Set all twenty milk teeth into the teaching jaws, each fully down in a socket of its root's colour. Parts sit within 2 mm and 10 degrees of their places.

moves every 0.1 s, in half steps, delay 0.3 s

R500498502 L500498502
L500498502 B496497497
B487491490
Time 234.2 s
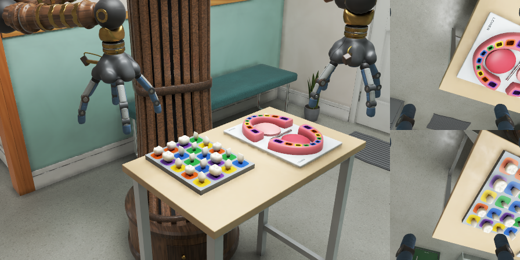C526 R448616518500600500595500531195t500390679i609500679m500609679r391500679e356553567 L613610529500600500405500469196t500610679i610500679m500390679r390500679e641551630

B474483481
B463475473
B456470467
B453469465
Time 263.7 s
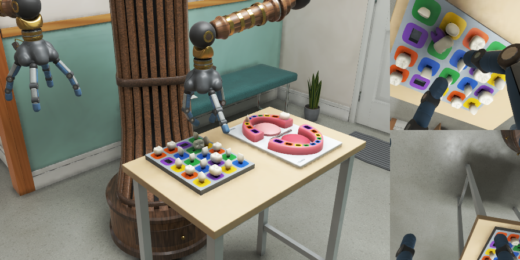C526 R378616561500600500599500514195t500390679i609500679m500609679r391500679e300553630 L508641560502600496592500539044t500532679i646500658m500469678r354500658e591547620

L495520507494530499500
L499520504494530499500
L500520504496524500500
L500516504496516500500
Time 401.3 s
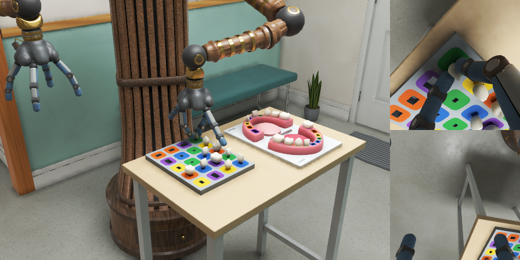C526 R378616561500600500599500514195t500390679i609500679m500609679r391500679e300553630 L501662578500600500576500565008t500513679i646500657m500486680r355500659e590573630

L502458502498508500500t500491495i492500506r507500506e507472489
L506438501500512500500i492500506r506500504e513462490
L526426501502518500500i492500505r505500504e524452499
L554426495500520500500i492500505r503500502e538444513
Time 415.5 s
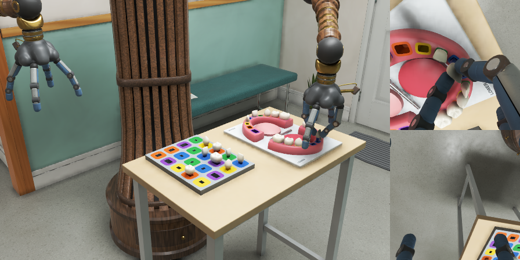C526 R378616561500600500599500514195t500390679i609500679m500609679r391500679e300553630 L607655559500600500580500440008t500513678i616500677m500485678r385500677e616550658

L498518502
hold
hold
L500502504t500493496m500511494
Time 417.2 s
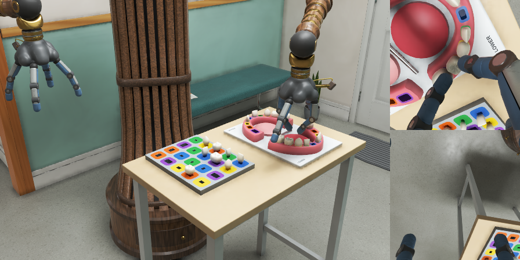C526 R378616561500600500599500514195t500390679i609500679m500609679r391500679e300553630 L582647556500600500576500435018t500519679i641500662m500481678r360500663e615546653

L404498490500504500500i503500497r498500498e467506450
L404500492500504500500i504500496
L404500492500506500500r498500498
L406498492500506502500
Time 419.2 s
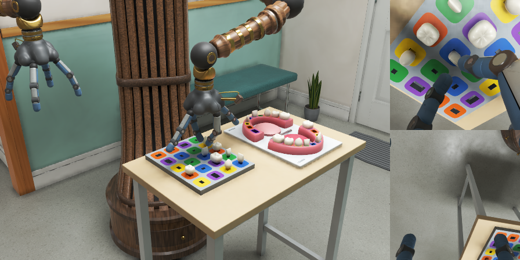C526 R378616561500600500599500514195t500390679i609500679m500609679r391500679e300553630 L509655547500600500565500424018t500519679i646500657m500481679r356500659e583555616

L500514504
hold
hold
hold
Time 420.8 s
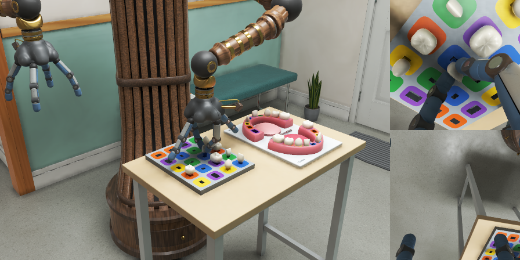C526 R378616561500600500599500514195t500390679i609500679m500609679r391500679e300553630 L509658547500600500565500424008t500514678i641500662m500487678r362500665e582557616

L549444566502494502500i492500505r503500502e560468547
L559468581502492502500i492500505
L563486587502492500500i492500505r497500498
L564496589502494500500i491500505
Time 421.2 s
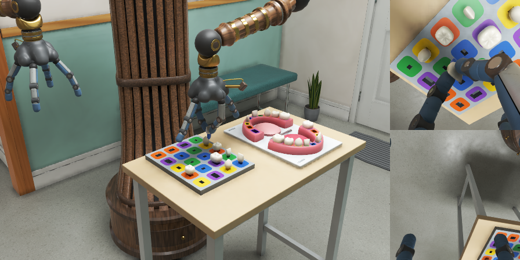C526 R378616561500600500599500514195t500390679i609500679m500609679r391500679e300553630 L515642556500600499569499427008t500514678i630500669m500487678r374500673e594548623

L564500589502494500500i492500504e558496579
L564502589502494500500i494500503e555490582
L564500589502494500500i495500502e551490586
L564500589502492500500e547486589
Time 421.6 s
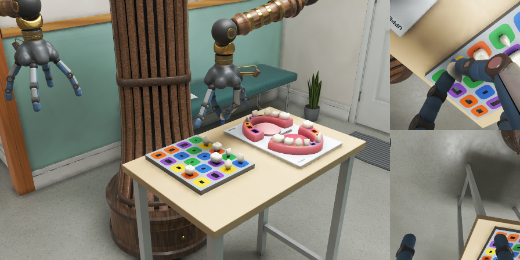C526 R378616561500600500599500514195t500390679i609500679m500609679r391500679e300553630 L529640575500600499572499431008t500514678i620500675m500487678r374500673e608546641

L561500587502492500500
L561502585502494500500
L556506580502494500500
L547508569502494500500
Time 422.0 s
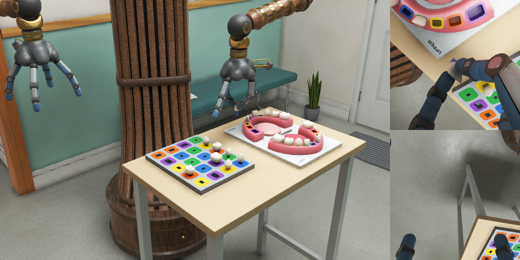C526 R378616561500600500599500514195t500390679i609500679m500609679r391500679e300553630 L541640592500600499576499435008t500514678i615500677m500487678r374500673e617544656

L534512548502494500500
L522514530502494500500
L508510515
hold
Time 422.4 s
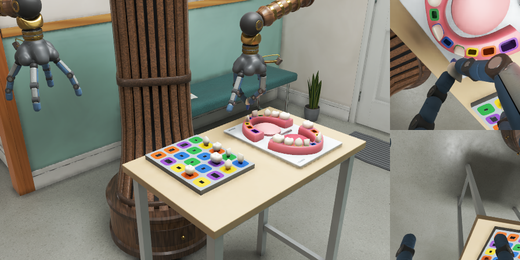C526 R378616561500600500599500514195t500390679i609500679m500609679r391500679e300553630 L553642609500600499579500439008t500514678i615500677m500487678r374500673e624542680

hold
hold
hold
hold
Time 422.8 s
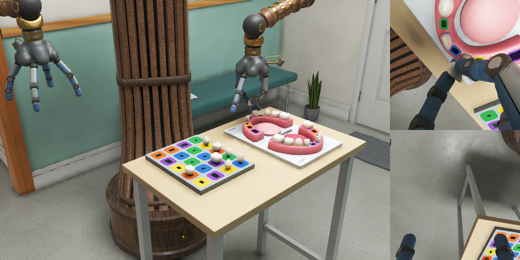C526 R378616561500600500599500514195t500390679i609500679m500609679r391500679e300553630 L554644611500600500580500440008t500514678i615500677m500487678r374500673e624542682

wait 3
L498512500
L498524500
L498530502
L500532502
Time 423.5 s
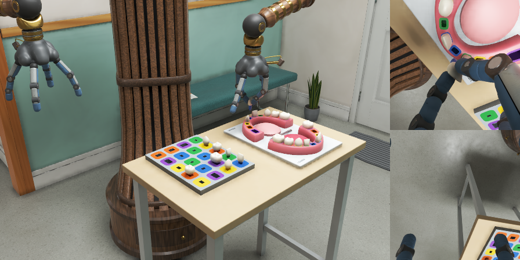C526 R378616561500600500599500514195t500390679i609500679m500609679r391500679e300553630 L554645611500600500580500440008t500514678i615500677m500487678r374500673e624543681

L500530502
L498524502
L500524502
L500524502
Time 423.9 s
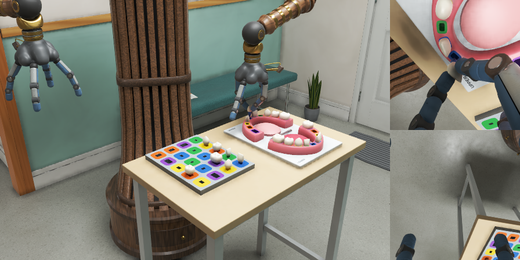C526 R378616561500600500599500514195t500390679i609500679m500609679r391500679e300553630 L554652611500600500580500440008t500514678i615500677m500487678r374500673e623547681

L498524502
L498524502
L500516502
L500508502
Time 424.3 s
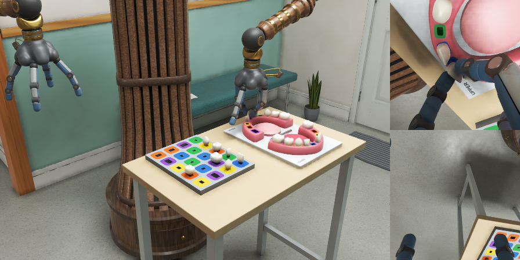C526 R378616561500600500599500514195t500390679i609500679m500609679r391500679e300553630 L554657611500600500580500440008t500514678i615500677m501487678r374500673e623551680

hold
hold
L500502502t500496498m499506497r498500499
L498498502t500499500m500501500r499500500
L498492502t500501500m500499500
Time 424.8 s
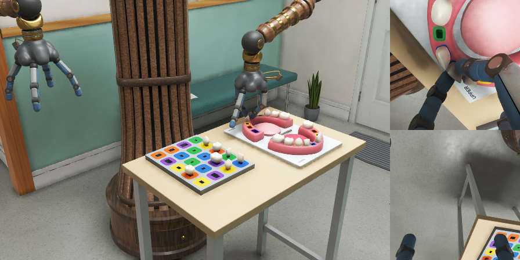C526 R378616561500600500599500514195t500390679i609500679m500609679r391500679e300553630 L554658611500600500580500440007t500514678i615500677m501487678r374500673e622552680

L498484500t500501500m500498500
L495466493498502500500t500502499m500498499
L489452479498504500500t500504500i506500497m500495500r496500497
L474458451500506500500t500510501i518500491m500489501r492500495
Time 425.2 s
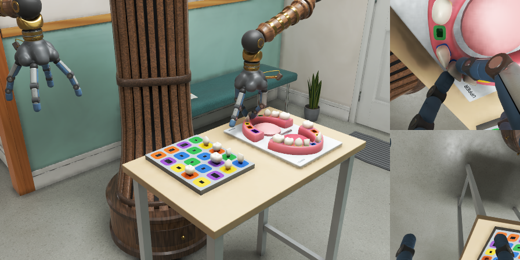C526 R378616561500600500599500514195t500390679i609500679m500609679r391500679e300553630 L554657611500600500580500440010t500515678i615500677m501485678r374500673e623551680

L460472422502508500500t500514501i520500489m499486501r486500490
L454486409500508500500i519500488m499488501r487500491
L454494409500506500500i513500490r492500494
L453496411500506500500i510500492r491500492
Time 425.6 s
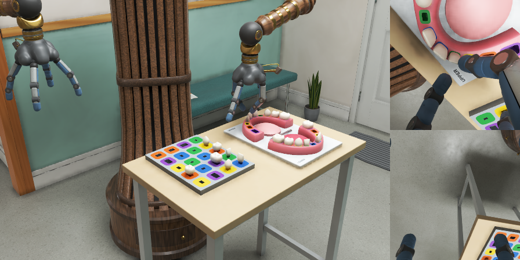C526 R378616561500600500599500514195t500390679i609500679m500609679r391500679e300553630 L549648600500600500577500436029t500525679i630500670m501476678r370500670e621547669

L455496411498506500500t500501500r493500494e454506409
L455498411498506500500i504500497r493500494e451504411
L454498409498508500500e447506416
L454500409498508500500r498500498e444508420
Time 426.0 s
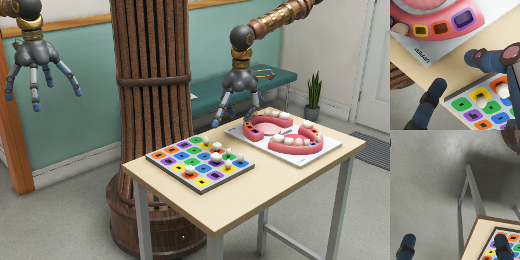C526 R378616561500600500599500514195t500390679i609500679m500609679r391500679e300553630 L540648582500600501574501433042t500531679i643500660m500469679r360500662e614549653

L457498411498506500500e440506425
L457500411496506500500e436508427
L457502413496506500500e433508430
L460510420498506500500i502500498
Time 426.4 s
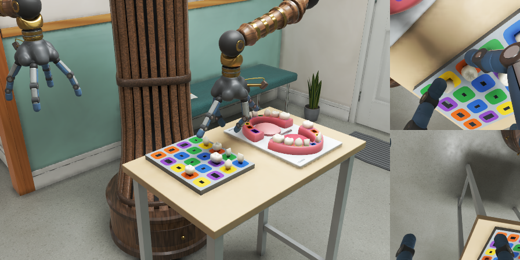C526 R378616561500600500599500514195t500390679i609500679m500609679r391500679e300553630 L530648561500600501571501429043t500531679i645500659m500469679r355500658e603550634

L465514432498506500500
L478522454496506499500
L491522475496506499500
L499514492
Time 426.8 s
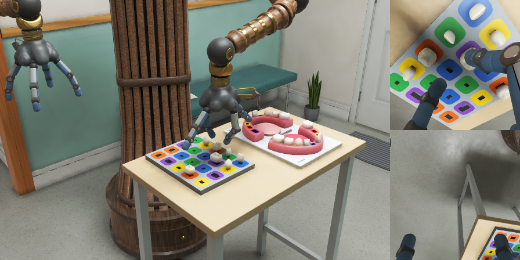C526 R378616561500600500599500514195t500390679i609500679m500609679r391500679e300553630 L520649542500600501567501426043t500531679i644500659m500469679r354500657e589551619

hold
hold
hold
hold
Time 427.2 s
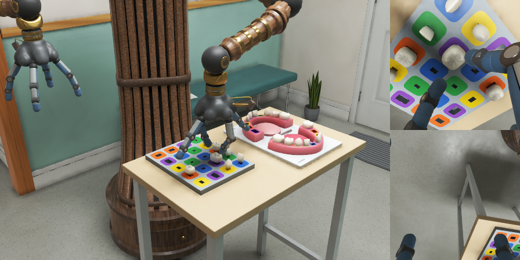C526 R378616561500600500599500514195t500390679i609500679m500609679r391500679e300553630 L518653536500600500565500424043t500531679i644500659m500469679r354500657e582554614

hold
L504504503
L505512505
L504522503
L504528501
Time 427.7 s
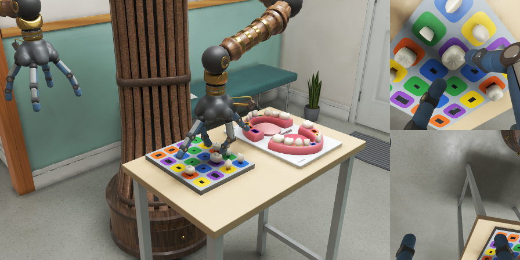C526 R378616561500600500599500514195t500390679i609500679m500609679r391500679e300553630 L518653536500600500565500424043t500531679i644500659m500469679r354500657e582554614

L502528502e487514496
L500526504e490512497
L500514504e492510497
Le496504499
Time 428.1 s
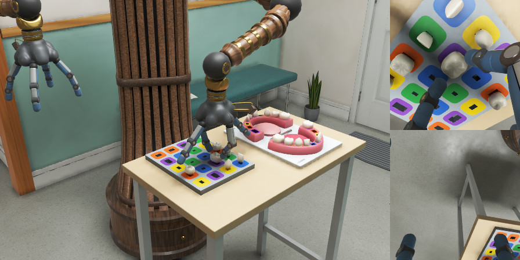C526 R378616561500600500599500514195t500390679i609500679m500609679r391500679e300553630 L518659537500600500565500424043t500531679i644500659m500469679r354500657e581557615

hold
L502498502
Lt500497500i502500498m500503500
L500500502t500495500m500505500
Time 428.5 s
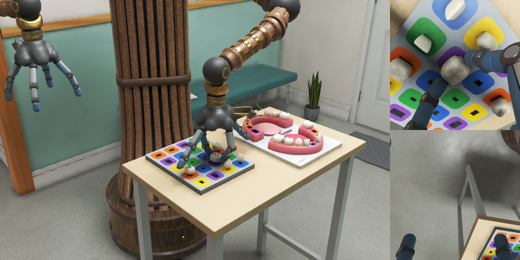C526 R378616561500600500599500514195t500390679i609500679m500609679r391500679e300553630 L518661537500600500565500424043t500531679i644500659m500469679r354500657e581558615

L500502502m500505500
Lt500495500m500505500
Lt500499500m500501500
Lt500495497i501500499m500508496r502500502
Lt500490494i498500502m500516491r508500506
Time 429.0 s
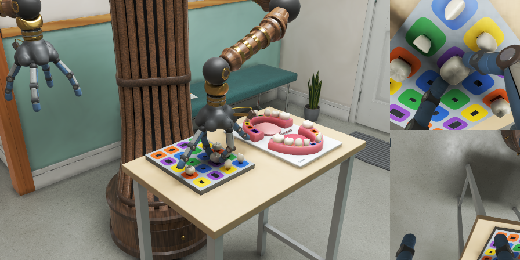C526 R378616561500600500599500514195t500390679i609500679m500609679r391500679e300553630 L518662537500600500565500424034t500526679i643500660m500473679r354500657e581558614

Lt500486493i494500505m500521489
L502496502i492500507m500519490r508500506
L502488502i491500506r508500506
L502476502i493500505r508500505
L502456504i493500505r508500505
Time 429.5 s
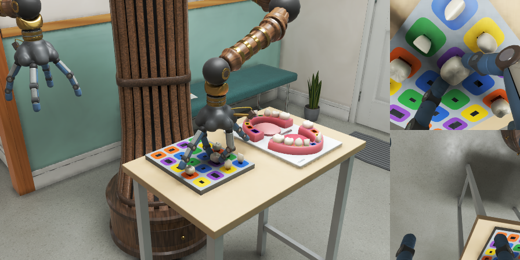C526 R378616561500600500599500514195t500390679i609500679m500609679r391500679e300553630 L518662537500600500565500424031t500525678i640500663m500475678r361500663e581558614

L505438507500502502500i492500505r508500505
L517430520500506502500i495500503r508500504e528464511
L531430536500506500500t500487493i499500500r508500504e541460523
L545446553500504500500i498500501r507500504e551464536
